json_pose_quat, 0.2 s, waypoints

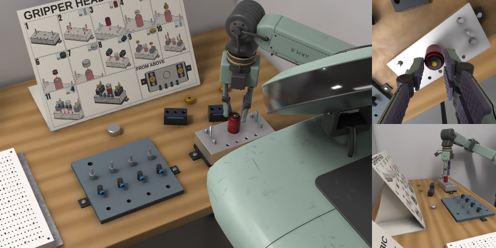R 620 -146 110, 0 0 -100, -59 -81 0, 28. Base. Camera -271 483 1070, 64 -36 -68, -47 -88 3
{"arm": {"position": [0.620, -0.146, 0.110], "rotation": [0.001, -0.950, 0.312, 0.000], "gripper": 0.028}, "base": [0.000, 0.000, 0.000]}

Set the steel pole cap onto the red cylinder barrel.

{"arm": {"position": [0.621, -0.146, 0.120], "rotation": [0.000, -0.949, 0.314, -0.001]}}
